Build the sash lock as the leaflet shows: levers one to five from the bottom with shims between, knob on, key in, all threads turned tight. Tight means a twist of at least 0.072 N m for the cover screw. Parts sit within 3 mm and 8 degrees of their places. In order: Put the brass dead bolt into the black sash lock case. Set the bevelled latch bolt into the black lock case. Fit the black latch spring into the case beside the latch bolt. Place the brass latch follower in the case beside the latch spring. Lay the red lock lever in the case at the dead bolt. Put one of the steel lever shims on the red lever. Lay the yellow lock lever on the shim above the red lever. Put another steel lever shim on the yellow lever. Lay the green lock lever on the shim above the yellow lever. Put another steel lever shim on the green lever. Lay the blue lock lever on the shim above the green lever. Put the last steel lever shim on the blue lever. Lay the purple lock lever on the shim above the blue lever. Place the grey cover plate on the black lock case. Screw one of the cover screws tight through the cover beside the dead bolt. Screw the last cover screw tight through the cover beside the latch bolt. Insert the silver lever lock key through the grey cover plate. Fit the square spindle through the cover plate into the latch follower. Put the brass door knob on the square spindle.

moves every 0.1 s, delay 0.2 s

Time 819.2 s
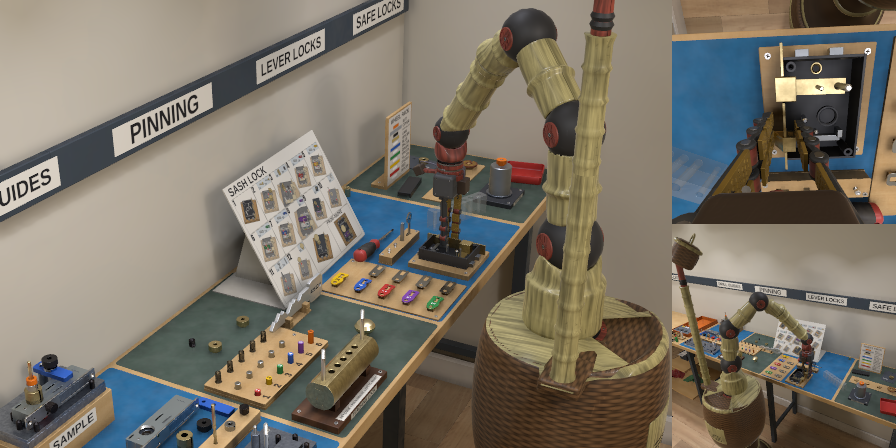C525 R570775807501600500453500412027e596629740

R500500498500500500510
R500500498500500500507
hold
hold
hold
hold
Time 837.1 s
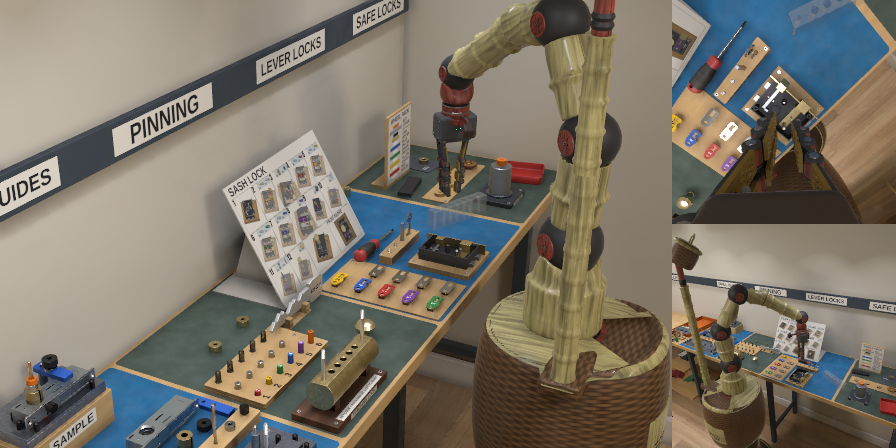C525 R570735800500600500596500529019e607615716

B500465500
B500458500
B500451500
B500446499
B499441499
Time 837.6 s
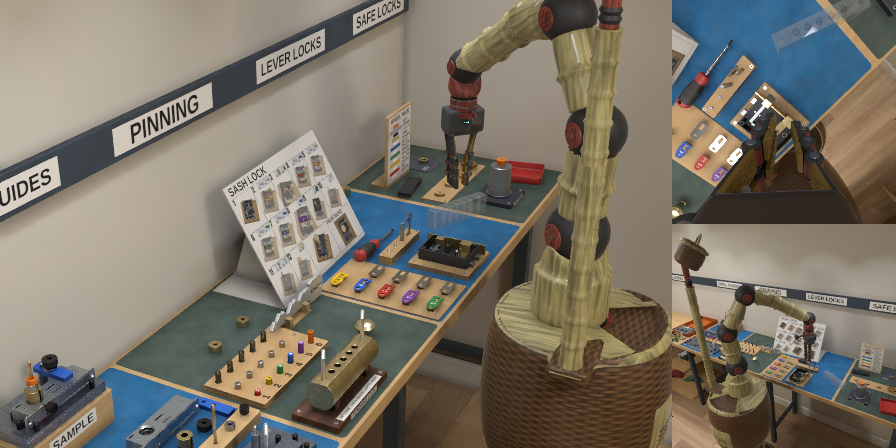C525 R579735816500600500596500529019e616615732

B499437500
B500434500
B500432500
B500431499
B499431500
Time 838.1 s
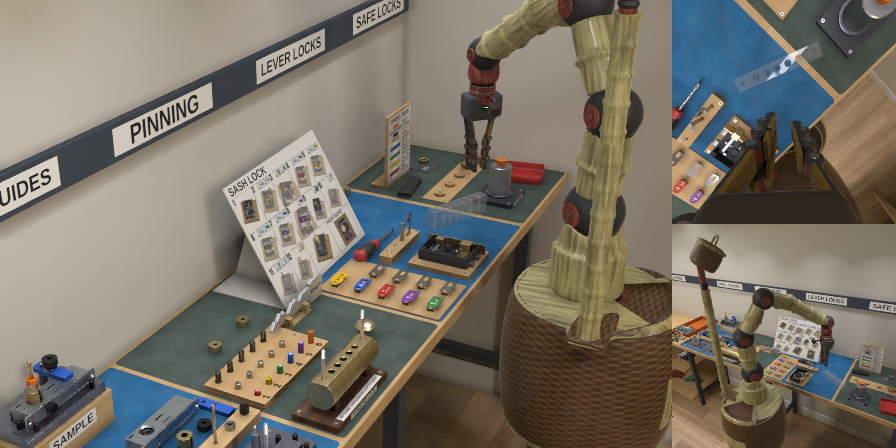C525 R595735845500600500596500529019e631615761

B499432500
B500434500
B500438499
B500442499
B499447500
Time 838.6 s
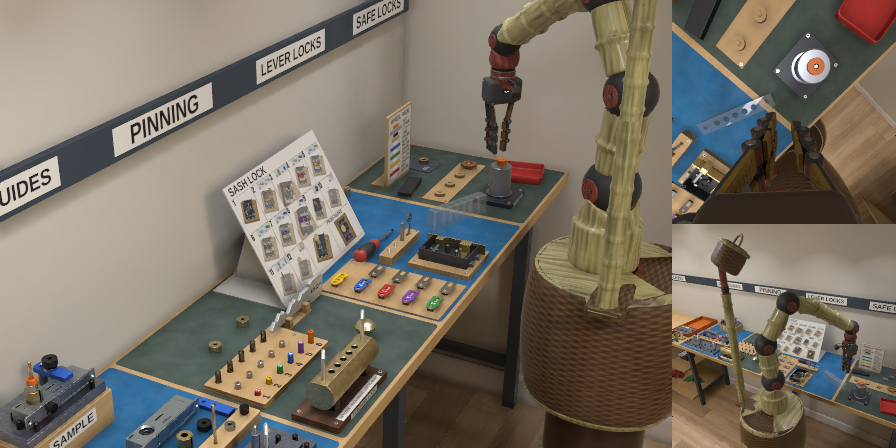C525 R610735873500600500596500528019e648615790

B500452500
B500459500
B500466500
B500474500
B500482500
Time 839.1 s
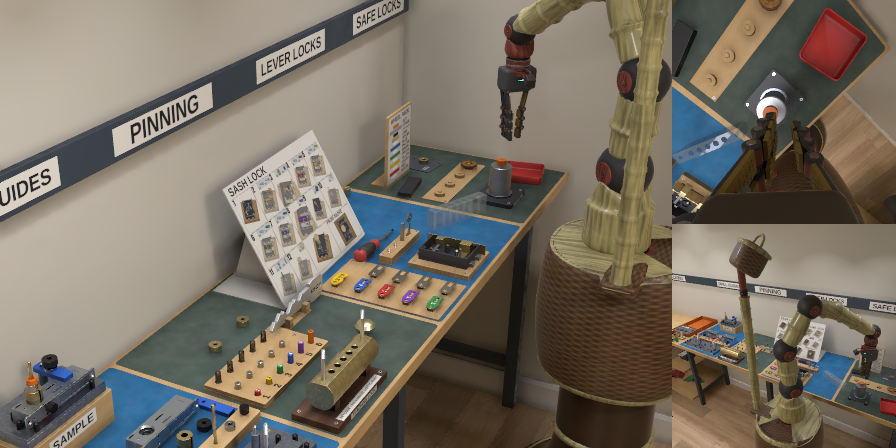C525 R622735894500600499596500528019e659615811

B500490500
hold
hold
hold
hold
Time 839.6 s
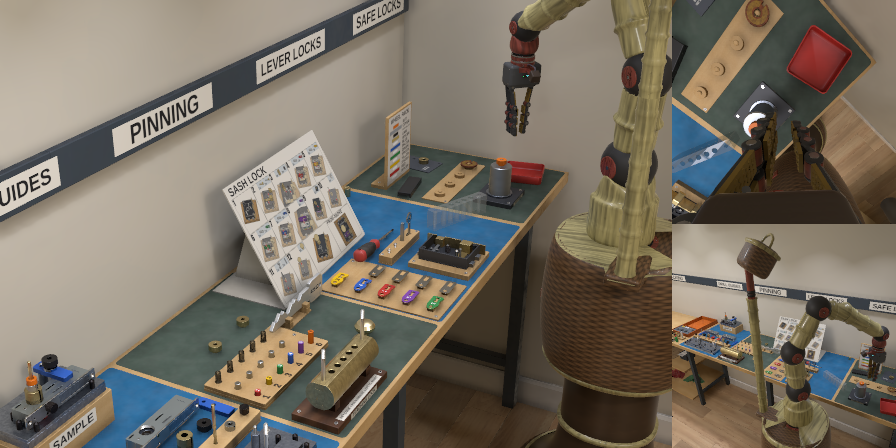C525 R625735900500600500596500528019e661615815

hold
R490498498
R477497495
R461497492500498500500
R451498491500497499500
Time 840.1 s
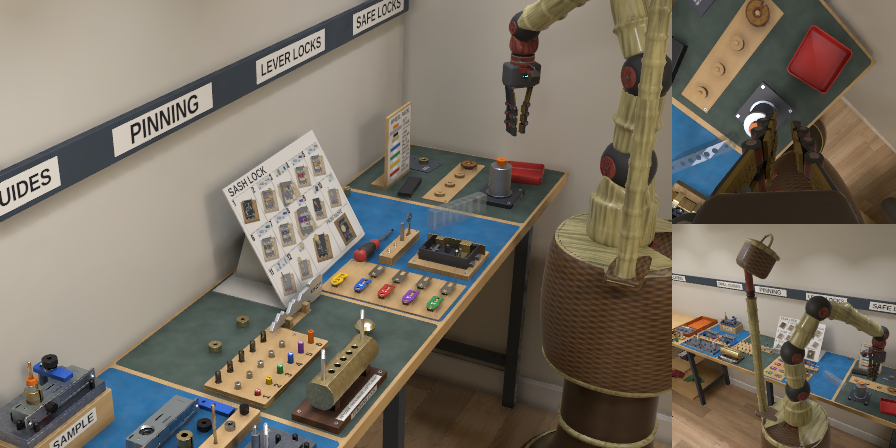C525 R621735899500600500596500528019e660616816

R444501491501494499500
R442505491501492499503
R441508490501488499500
R441511490501486498506
R442514490502483498500
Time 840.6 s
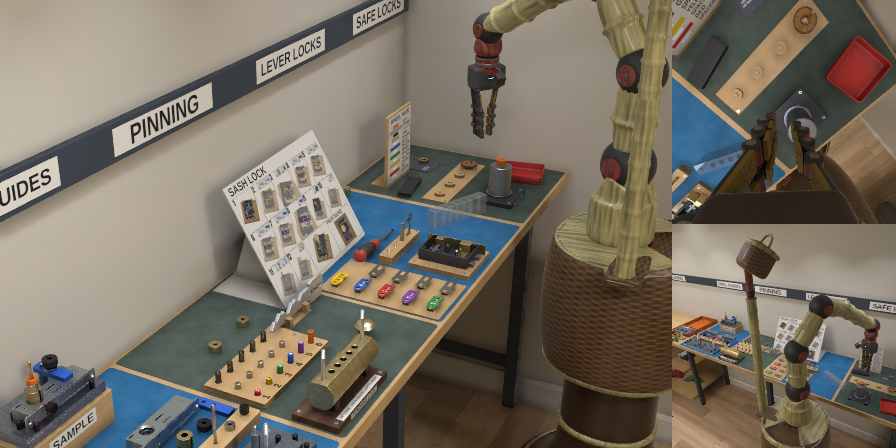C525 R593737896504600501592496540019e648619822

R443518491502481498504
R443519491503479498500
R443520492503478498503
R443520492503478498500
R444521493504478498503
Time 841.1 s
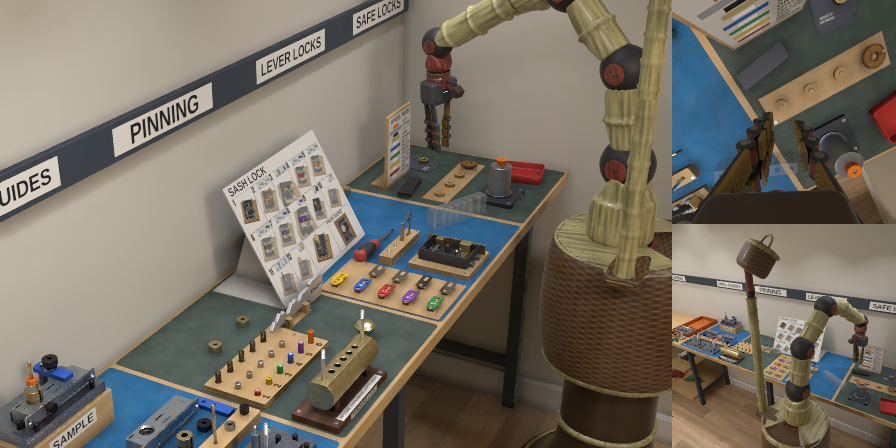C525 R566745892508599506576490564028e629627828

R444521493504478498500
R444520493504478499500
R442518495504478499500
R443516498504479500500
R447512502504483500500
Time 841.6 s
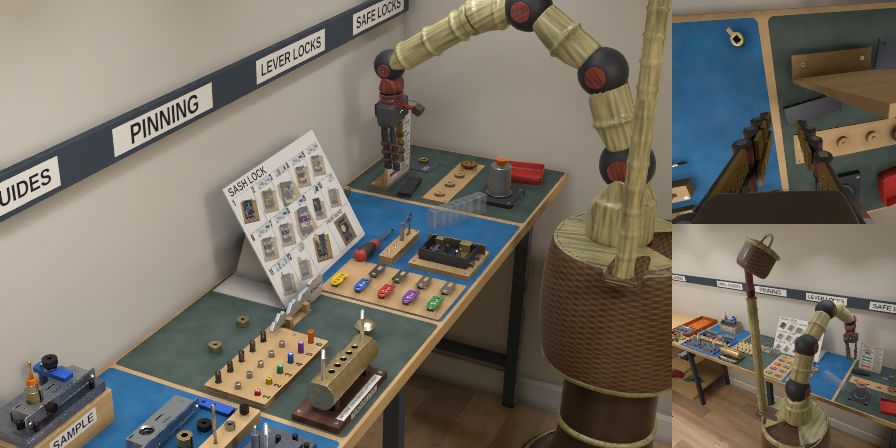C525 R536756888509598515546483587033e608640830

R456508505503487501500
R470507506502491501500
R485509505501495501500
R495506503501498501500
hold
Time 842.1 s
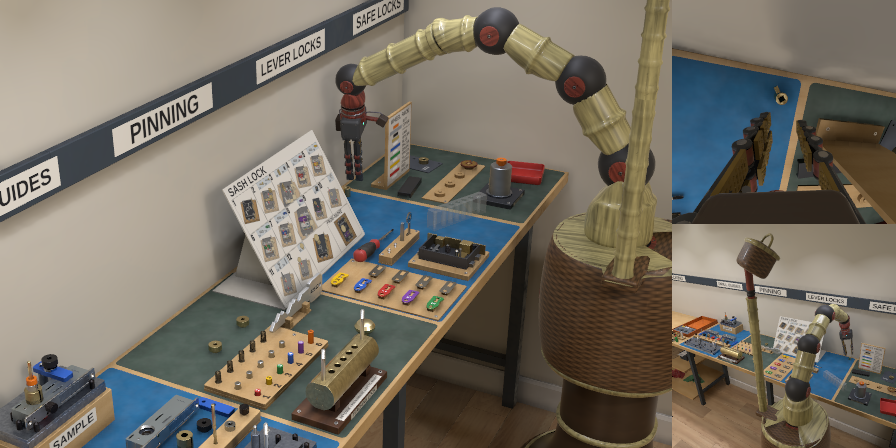C525 R513764890506597521523478595033e595652831

hold
hold
hold
hold
R502498501
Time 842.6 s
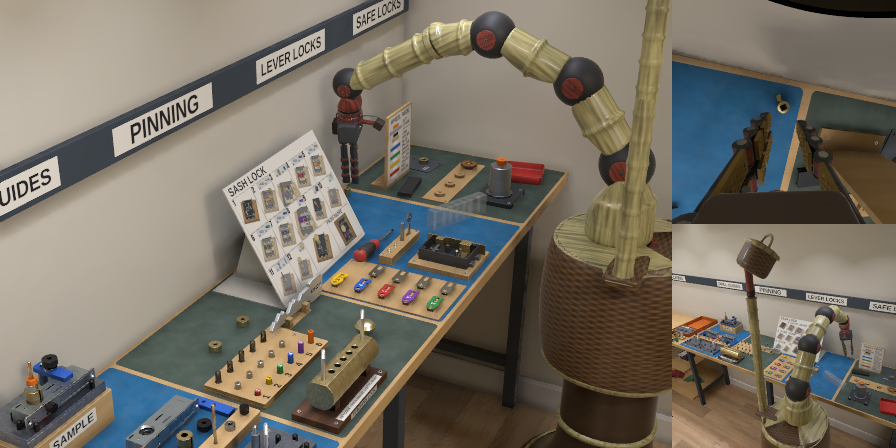C525 R512764890505597522523477595033e595652831

R503498503
hold
hold
hold
R499500501500494500500
R496502503500487500500
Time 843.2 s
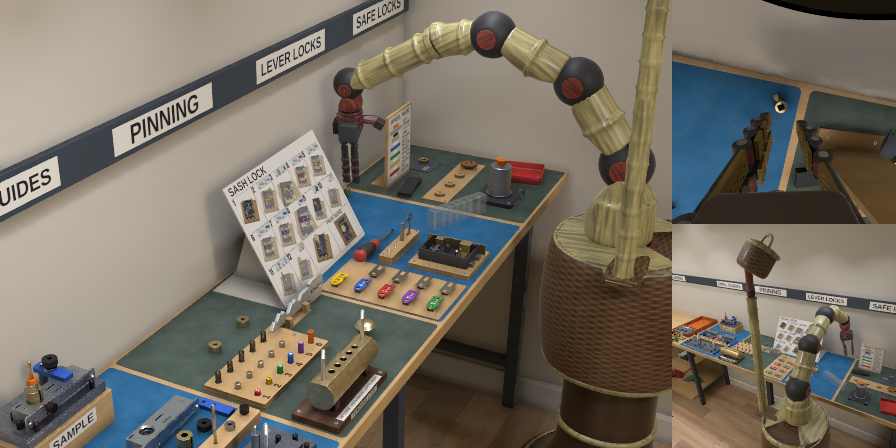C525 R513764891505597522523477595033e595652831

R494505505500480501500
R493508506500478501500
R496514505500483501500
R498518503500490500500
R500518501500495500500
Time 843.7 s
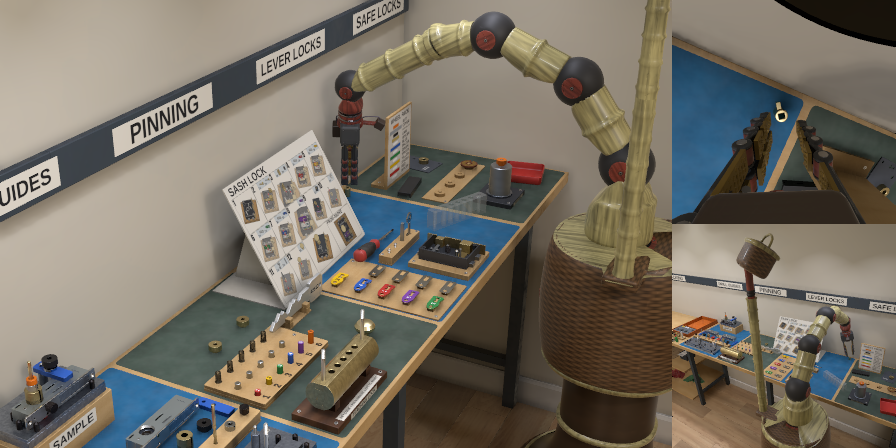C525 R510767893499597522496478597033e595653833

R500513500500498500477
R502506500
hold
hold
hold
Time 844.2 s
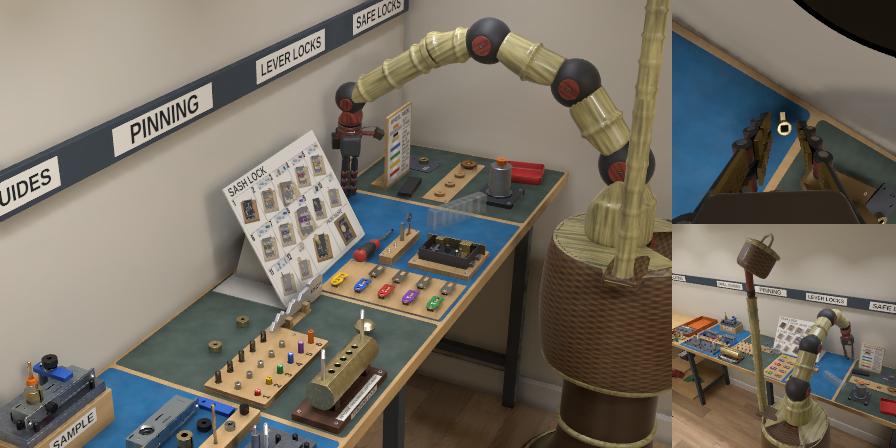C525 R509775893498597522490478597033e593656834

hold
hold
hold
hold
hold
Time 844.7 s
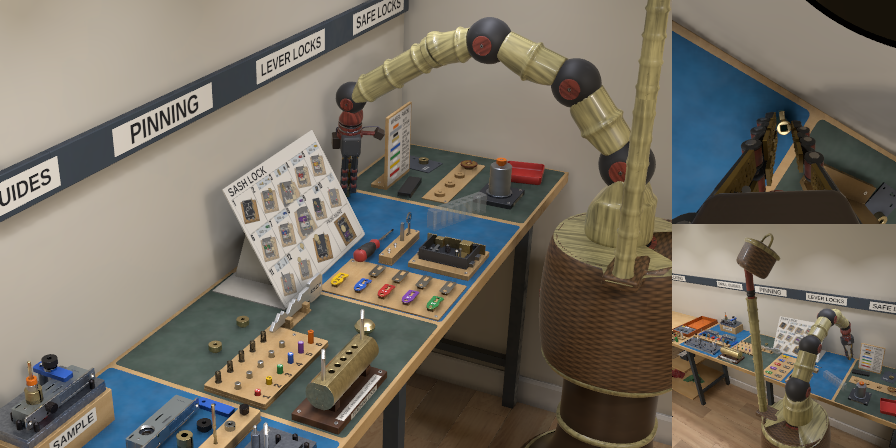C525 R509775893498597522490478597018e593656834

hold
hold
R502488500
R503474498500501500500
R505457494500502501500
R509449487498504500500
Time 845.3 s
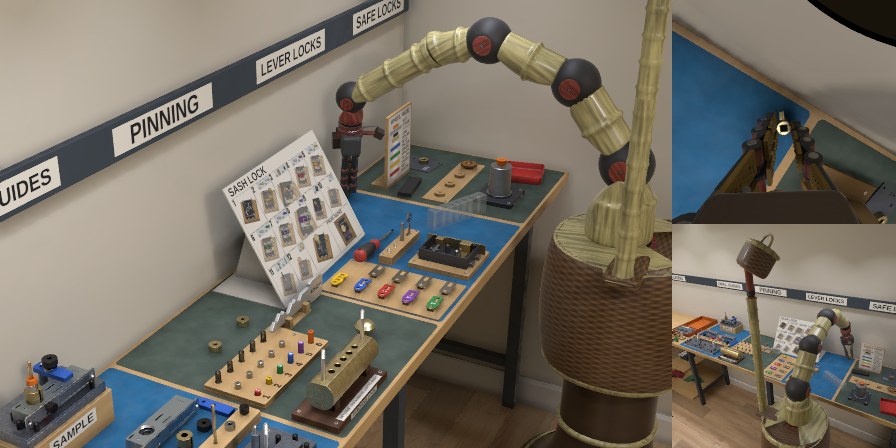C525 R509772893498597522490478597018e595654833

R515447475497506500500
R521452464497507499500
R527466453497508499500
R531479446496509499500
R534492442495509499500
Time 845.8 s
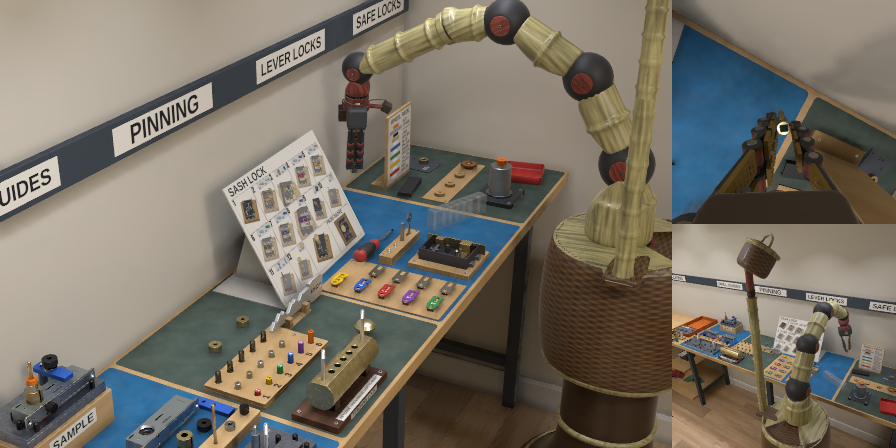C525 R516749881499598520499480598018e606638823

R534497441495509500500
R534500441496508500500
R534499441496508499500
R535499441495509499500
R534499441495509500500
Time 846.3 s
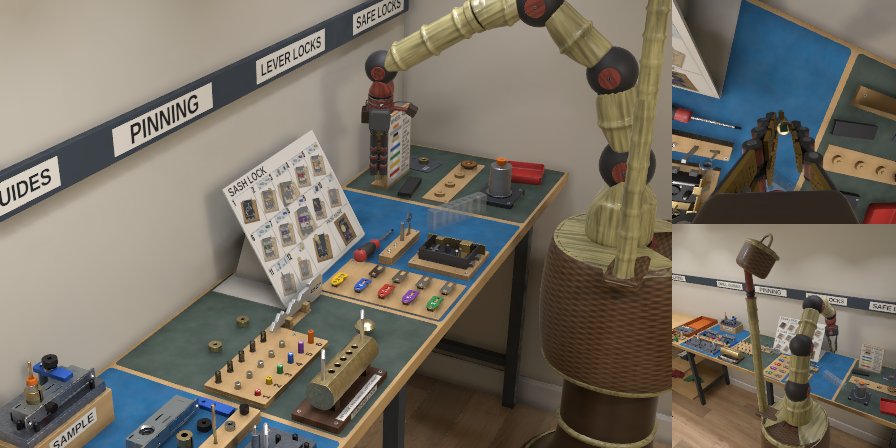C525 R534746849501599514515486598018e621626809

R535500441495509500500
R534499441496508500500
R534499440496508500500
R534500440496509500500
R534504441495509501500
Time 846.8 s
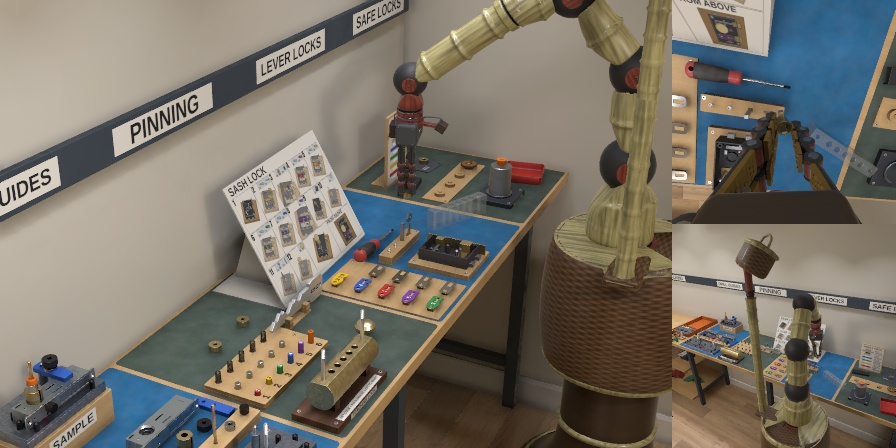C525 R550746818502600508530492595018e636619798

R532509445495509501500
R526523457495509501500
R517535471495509501500
R508535485496506500500
R504525494498503500500
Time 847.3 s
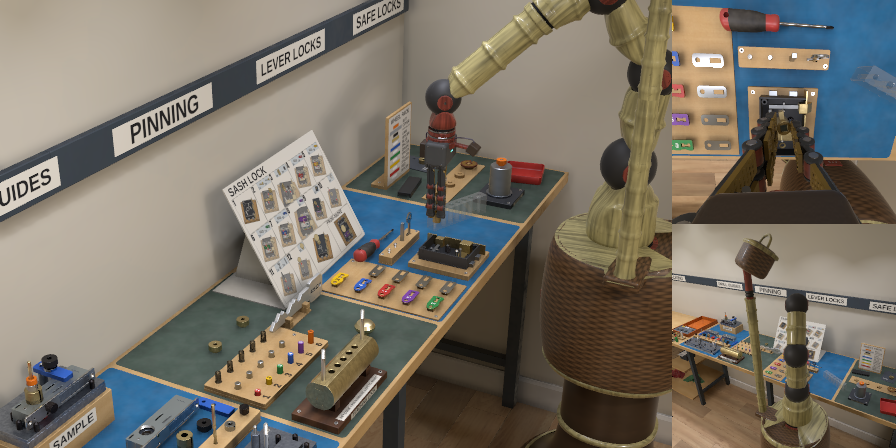C525 R563753795500600502543498590018e644618793

R502512498
hold
hold
hold
hold
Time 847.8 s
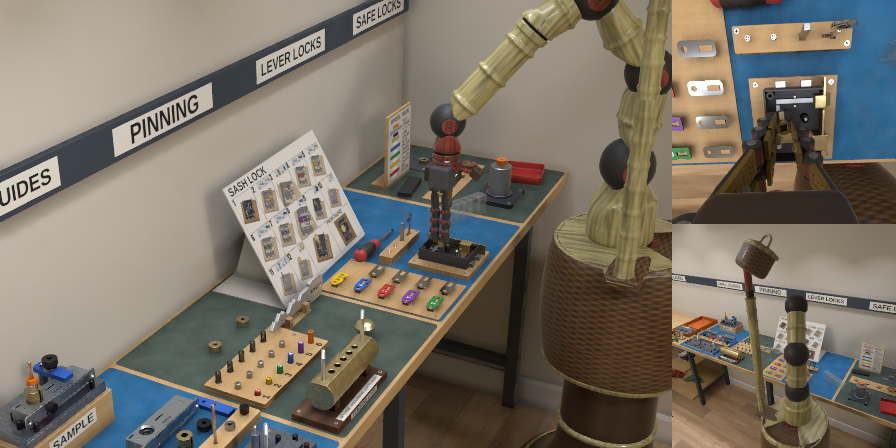C525 R565762792500600500547500588018e641620793

hold
R501499500
hold
R501498500
hold
hold
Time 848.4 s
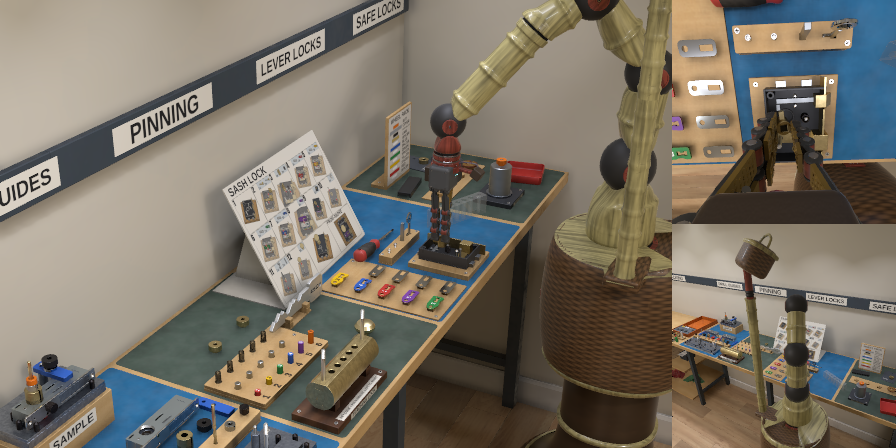C525 R564762792500600500547500588018e640620793

hold
R502501500504505499500
R503504500508509497500
R502509500508509496500
R502511500505506497500
R502511501502503499500
R502509501
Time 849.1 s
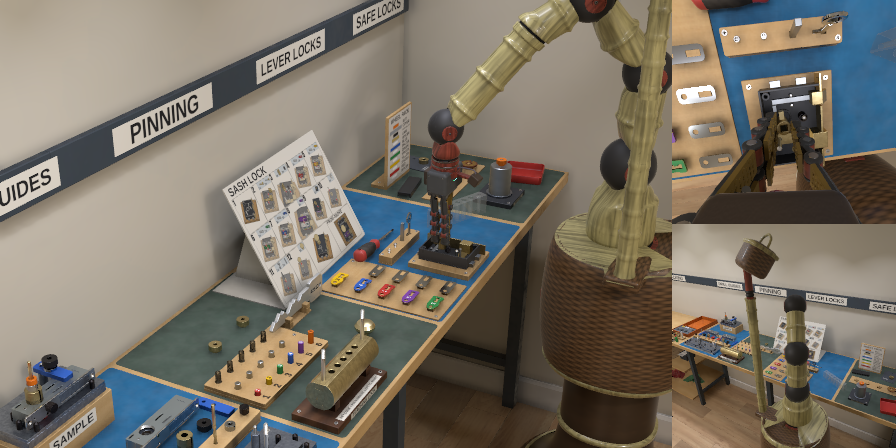C525 R565765792505600508555490583018e635622790

R502508501
R502507500
R501504500
hold
R501500500
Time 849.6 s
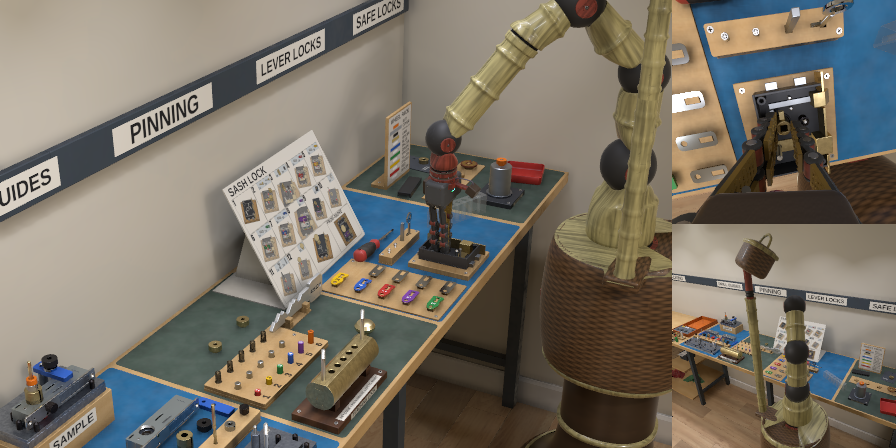C525 R565770792505599509557489582018e632623790

hold
R501500500500500500510
R501500500500500500505
hold
hold
hold
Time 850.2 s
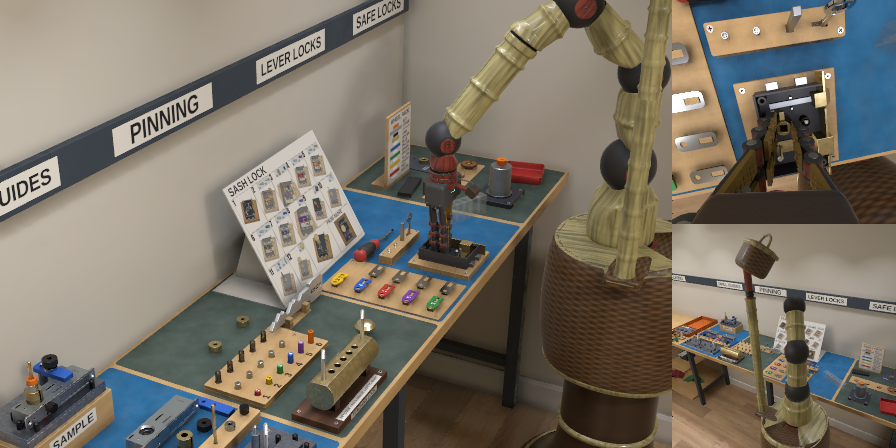C525 R565770792506599510557489582022e632624790

hold
R501497500
R501489500
R501482500
R502479501
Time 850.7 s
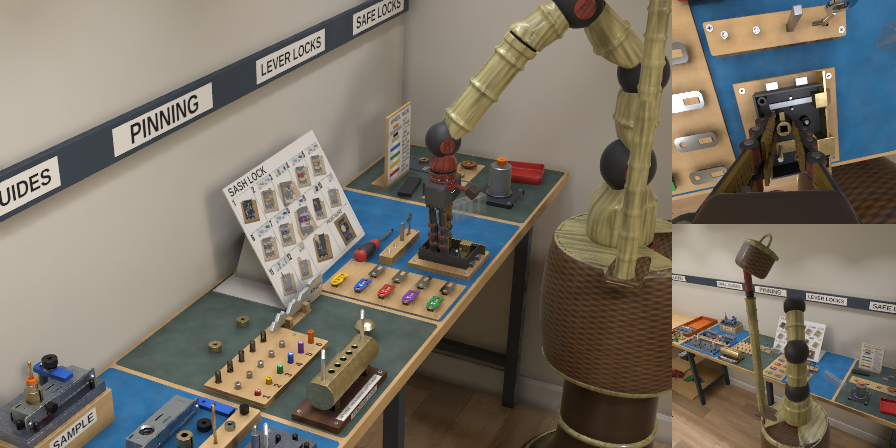C525 R565769792506599510557489582023e633623790

R501481499500498500503
R490482489499486500500
R479483477499473500506
R473490470498464501500
R472498469497460501503
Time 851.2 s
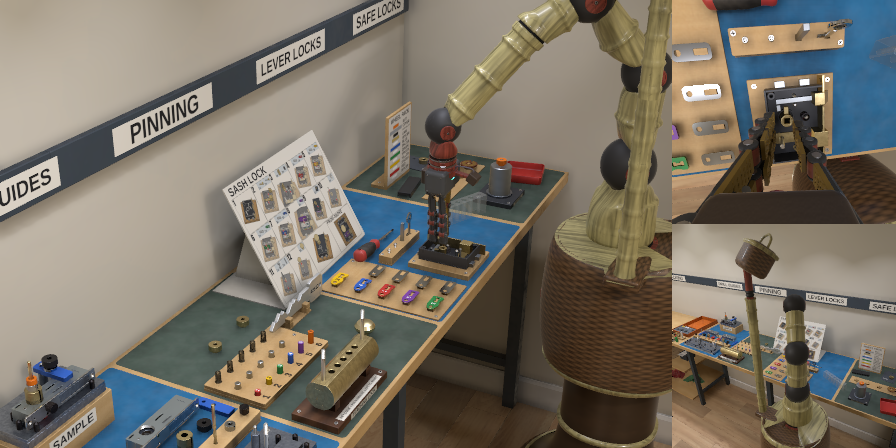C525 R561760788503599509540490591028e636621789

R472502469497459500500
R472503470497459500500
R473503469497459500500
R473503469497459500505
R473503469497459500500
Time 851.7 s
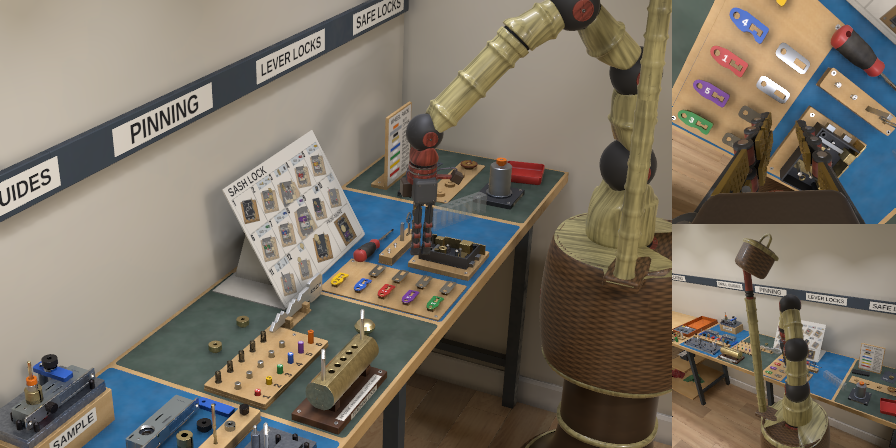C525 R544761770499600505464495593032e626624784

R473503470497460499504
R475504472498463499500
R478506476498468499500
R486510483498479500500
R493513491499489500500
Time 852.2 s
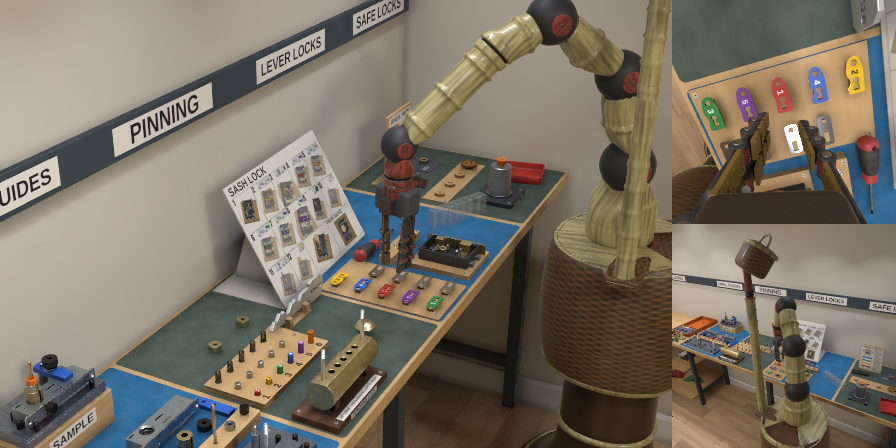C525 R531765756500600501415500553038e614631778

R499509497
hold
hold
hold
hold
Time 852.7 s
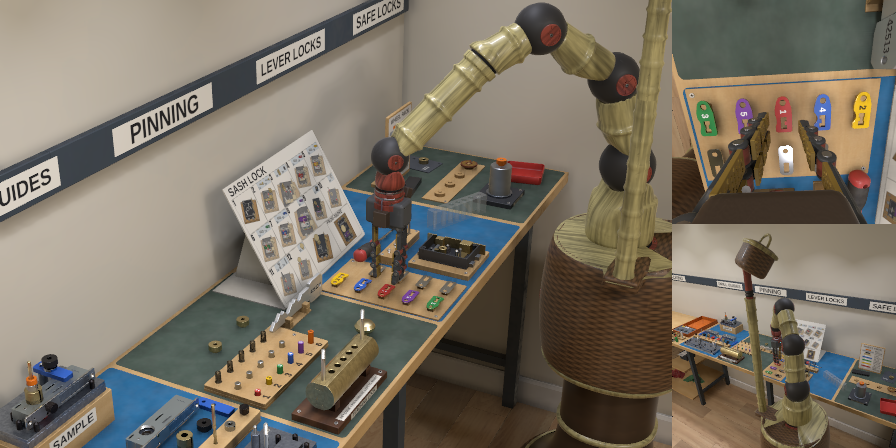C525 R530768754500600500412500548038e610634776

hold
R501508501
R501518502499499500500
R501520501
R501513501
R502505500
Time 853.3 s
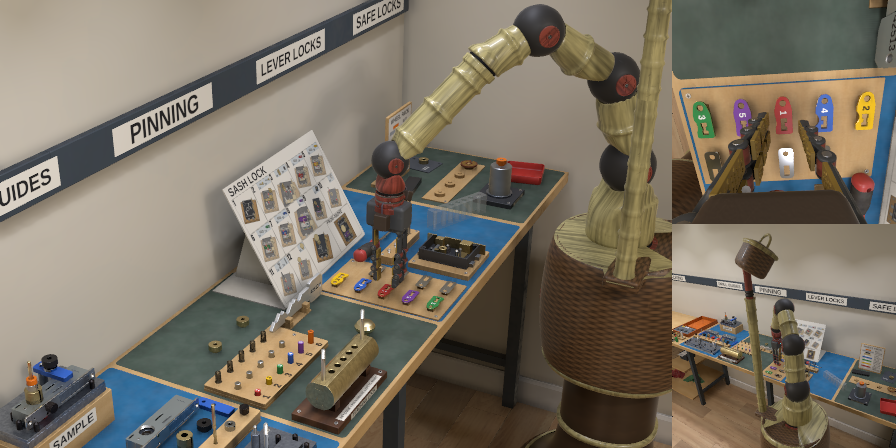C525 R529774755500600499412501548038e608637776

hold
hold
R501498501500500501481
hold
hold
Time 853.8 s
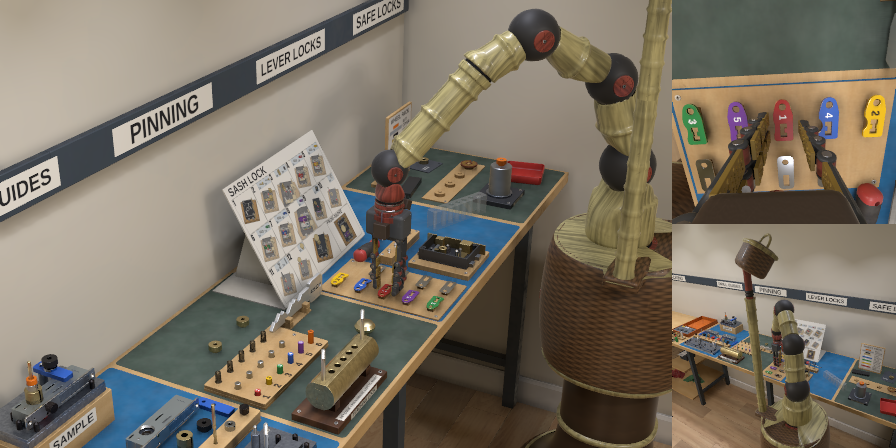C525 R529776755500600499412500548038e607637776

hold
hold
hold
hold
hold
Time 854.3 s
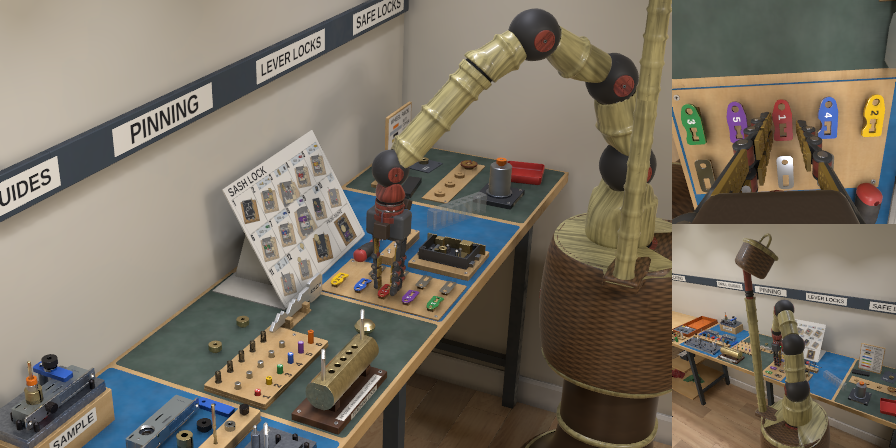C525 R529776755500600499412500548026e607637776

hold
R501498500500500500492
hold
hold
hold
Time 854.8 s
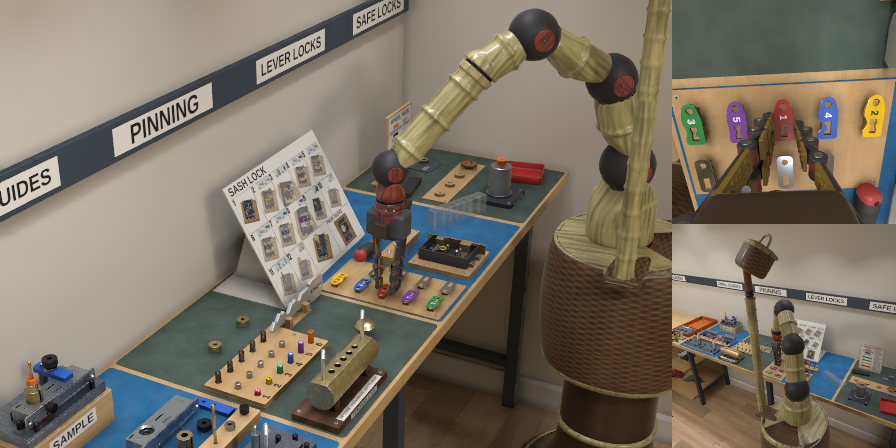C525 R529776755500600499412500548025e607637776

hold
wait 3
R502497500
hold
hold
hold
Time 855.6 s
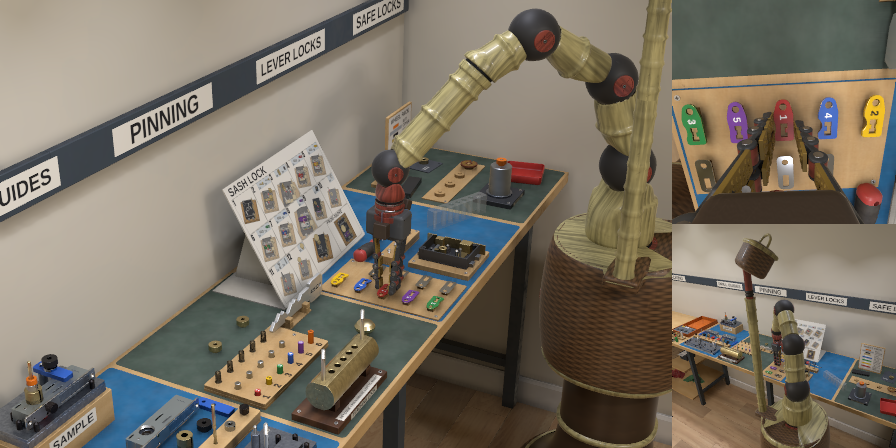C525 R530776755500600499412500548025e607637776

R502487501
R505476503
R515468512
R528470522
R540476532
R548483538501500499500
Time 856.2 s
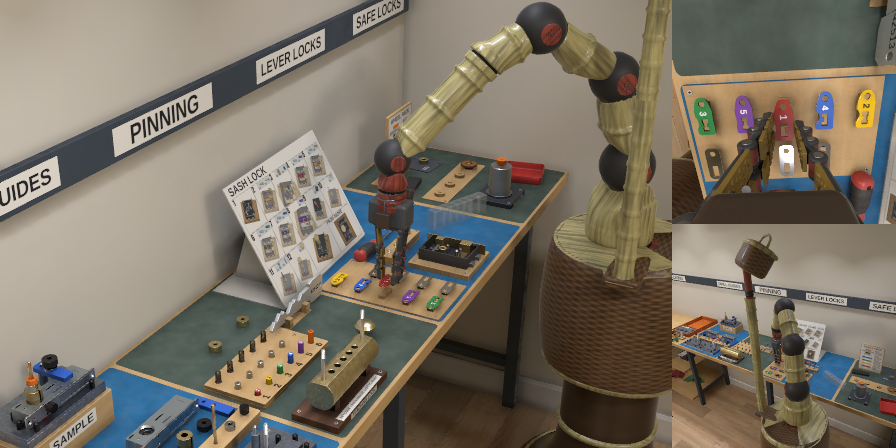C525 R533767758499600499412500548025e616630779

R551488541
R551488541
R552489541
R550489540
R544493535
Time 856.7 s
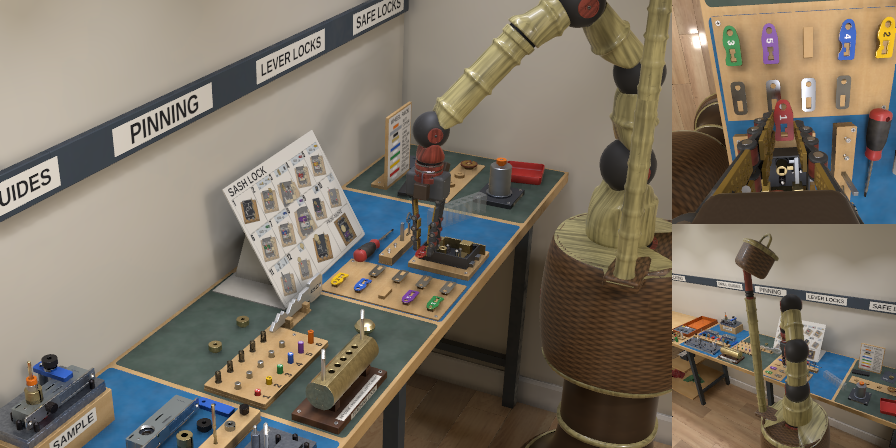C525 R557759777499600499412500548025e639620789

R536498528
R523505518
R512511510
R505516504
R503517502
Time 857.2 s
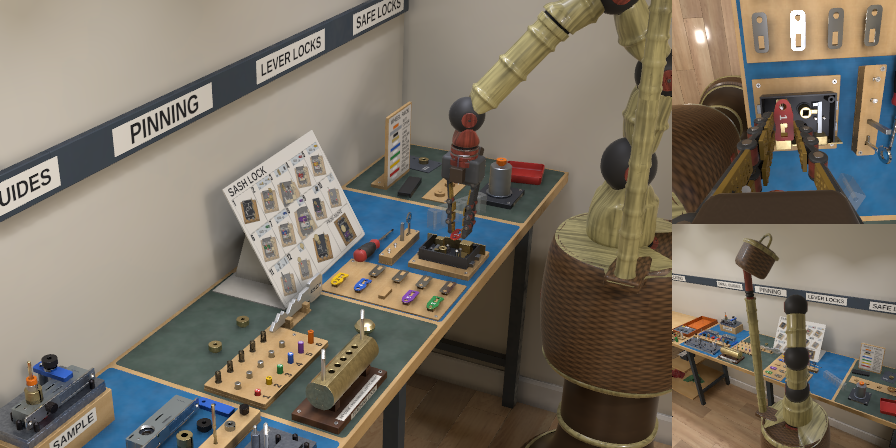C525 R575759791500600500412500548025e650617792

R503510502
R503503501
hold
hold
R501502501
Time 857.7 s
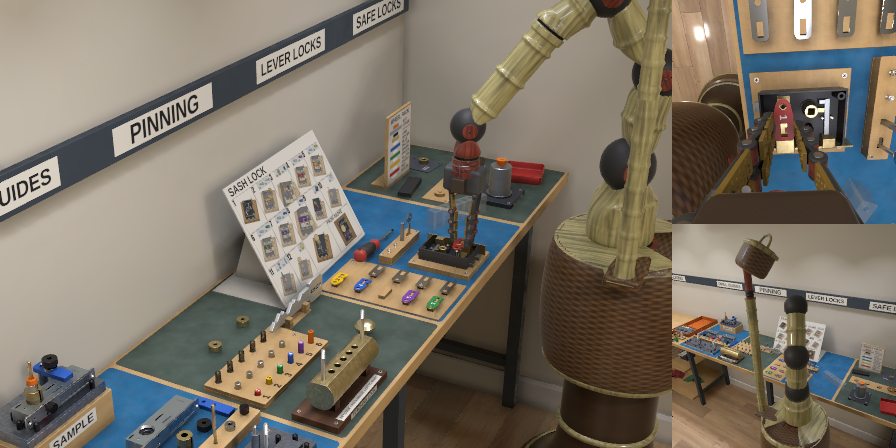C525 R576765791500600500412500548025e648618792

R501505502500499500500
R502507502
R502507501
R502510501
R501512500
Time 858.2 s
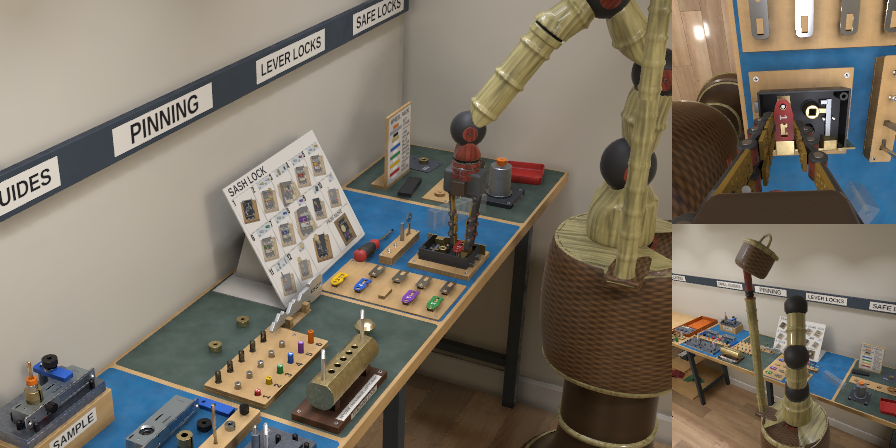C525 R576768792500600500412500547025e645619792

R501513500
R501511500
R502506501
R502501501
hold
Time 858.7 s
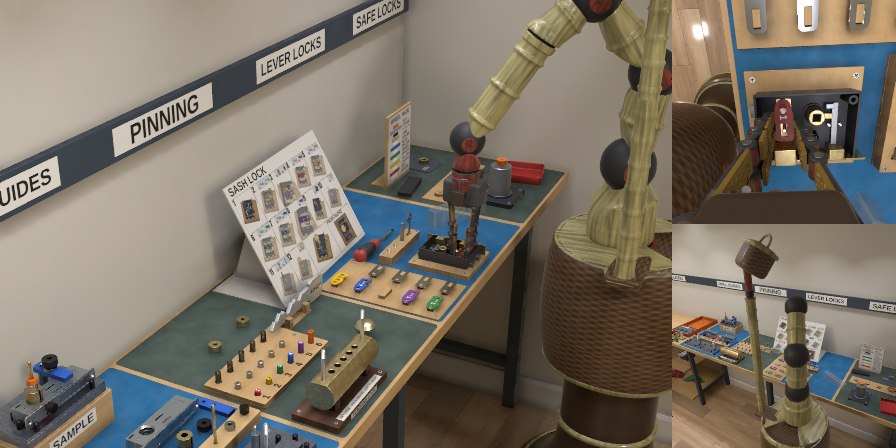C525 R576774792500600500412500547025e640621792

hold
R501499500500500500510
R501499500500500500504
hold
hold
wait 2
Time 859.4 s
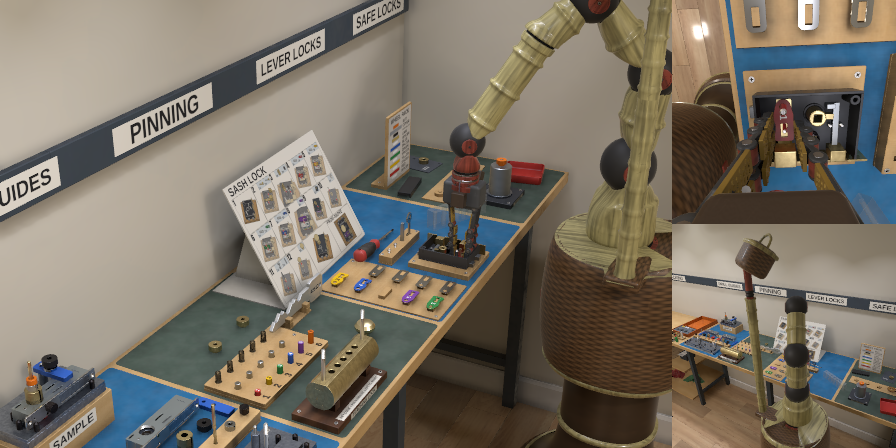C525 R576774792500600500412500547027e640621792

R502498500
R502488500
R502476500
R502471500
R501473497500500500503
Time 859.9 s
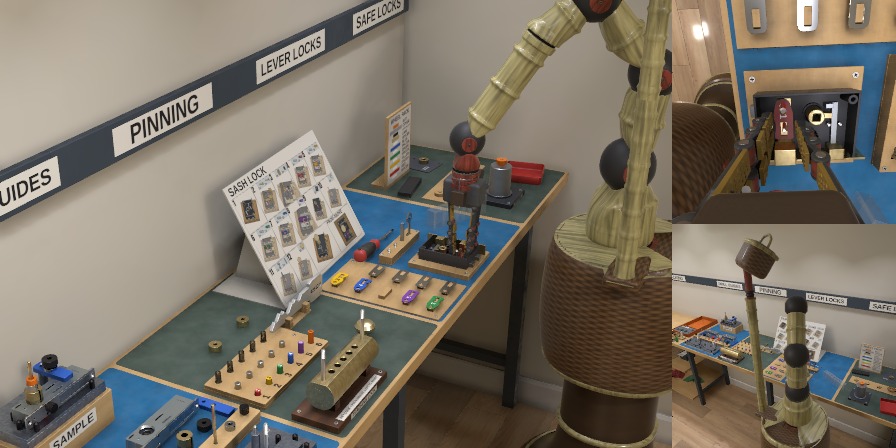C525 R576768792500600500412500547029e644620792

R495475481
R488475462500500500507
R484487447
R484501441499501500509
R485514444
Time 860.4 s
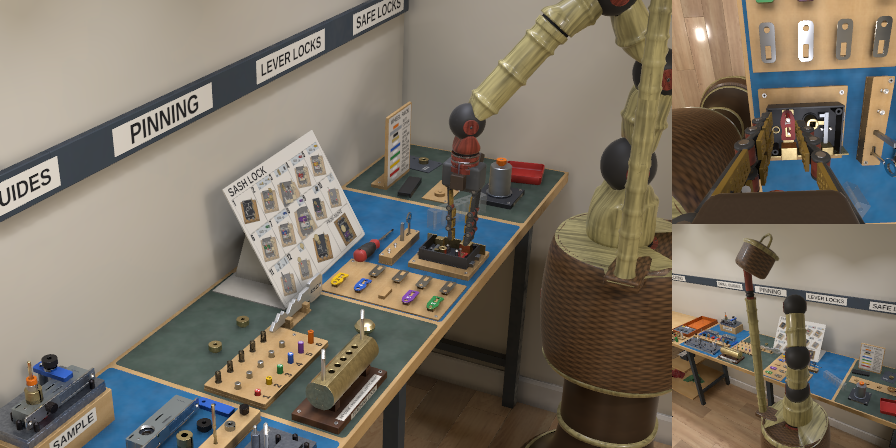C525 R572758779500600501412499547031e648617789

R487518452
R493520469499500500500
R498519486
R501512497
hold
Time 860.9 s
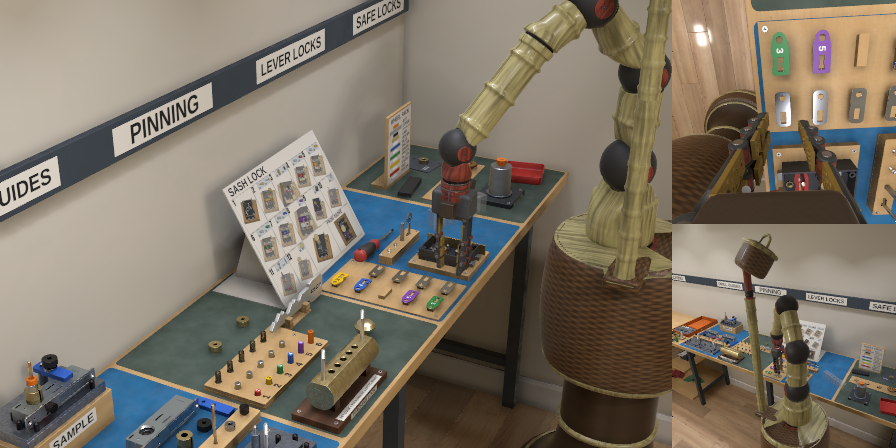C525 R566768759501600501412500548038e636622781

hold
hold
R501509500
R500518500
R501520500
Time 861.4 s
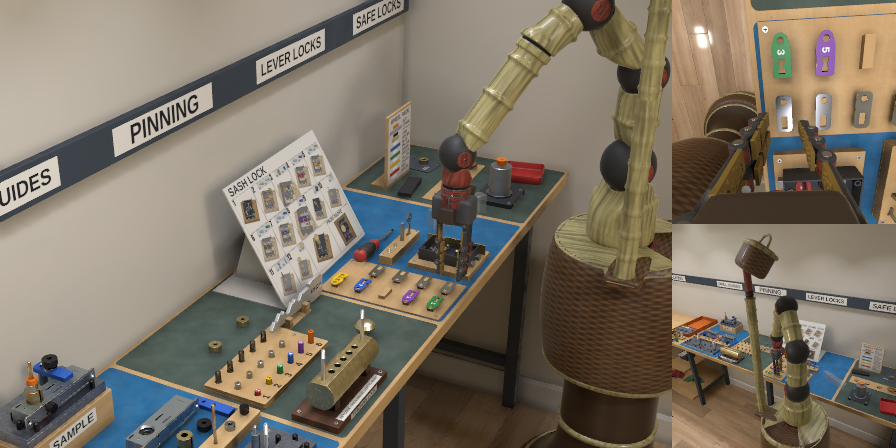C525 R566770759500600500412500548038e634623781

R500513500
R501505501
hold
hold
R501499500500500500479
